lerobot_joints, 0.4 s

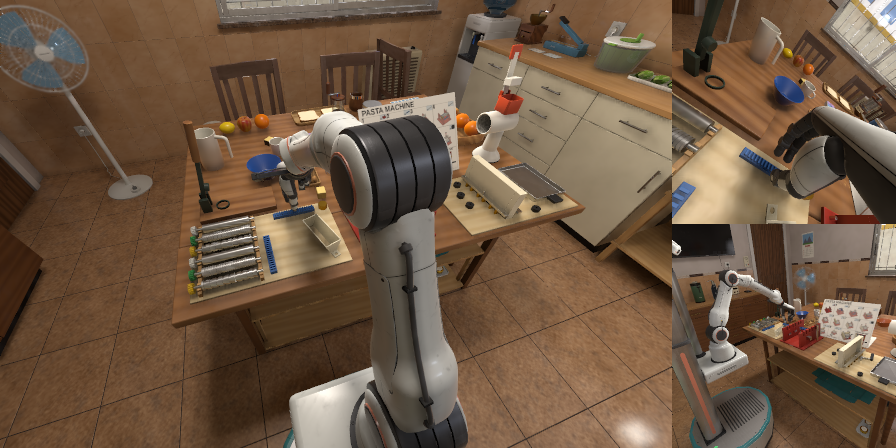R joints -4 21 101 -13 24 3, 725 59 68, 0 -1 -100, 100 1 0, 22, tips 22 45 177, 34 88 178, 9 88 178, -14 57 94, -30 56 85. Torso joints 367. Base. Head -18 46. Camera 19 132 675, 66 -21 -72, -30 -95 0
{"j1.pos": -4.1, "j2.pos": 20.9, "j3.pos": 101.1, "j4.pos": -13.2, "j5.pos": 24.3, "j6.pos": 2.9, "grip.pos": 16, "thumb_x.pos": 21.9, "thumb_y.pos": 44.6, "thumb_z.pos": 177.1, "index_x.pos": 34.2, "index_y.pos": 87.8, "index_z.pos": 177.7, "middle_x.pos": 9.0, "middle_y.pos": 87.9, "middle_z.pos": 177.8, "ring_x.pos": -13.8, "ring_y.pos": 56.9, "ring_z.pos": 93.8, "little_x.pos": -30.0, "little_y.pos": 55.6, "little_z.pos": 84.9, "t1.pos": 367.2, "forward.pos": 0.0, "left.pos": 0.0, "turn_left.pos": 0.0, "pan.pos": -17.7, "tilt.pos": 45.8}

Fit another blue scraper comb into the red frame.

{"j1.pos": -4.0, "j2.pos": 21.5, "j3.pos": 102.1, "j4.pos": -12.6, "j5.pos": 22.2, "j6.pos": 3.5, "grip.pos": 16, "thumb_x.pos": 22.0, "thumb_y.pos": 44.4, "thumb_z.pos": 177.1, "index_x.pos": 34.2, "index_y.pos": 87.9, "index_z.pos": 177.7, "middle_x.pos": 9.0, "middle_y.pos": 87.9, "middle_z.pos": 177.8, "ring_x.pos": -13.9, "ring_y.pos": 56.7, "ring_z.pos": 93.9, "little_x.pos": -30.5, "little_y.pos": 55.5, "little_z.pos": 84.3, "t1.pos": 367.3, "forward.pos": -0.1, "left.pos": 0.0, "turn_left.pos": 0.0, "pan.pos": -17.6, "tilt.pos": 45.9}
